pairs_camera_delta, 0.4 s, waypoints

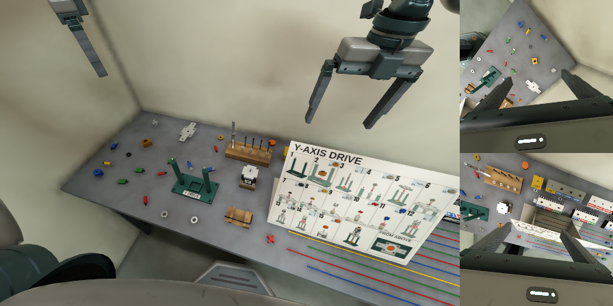R 264 -81 416, 0 64 77, 99 12 -10, 128. L -425 -285 547, 0 64 77, -59 -62 52, 128. Base. Head 9 50. Camera 1398, 0 -64 -77

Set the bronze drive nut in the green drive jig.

R: position x=+0 y=-2 z=+5 rotation rx=-0.1 ry=+0.0 rz=+0.0 | L: position x=+1 y=-1 z=+5 rotation rx=-0.2 ry=+0.0 rz=+0.0 | base forward=+0 left=+0 turn_left=+0.0 | head pan=+0.0 tilt=-0.1
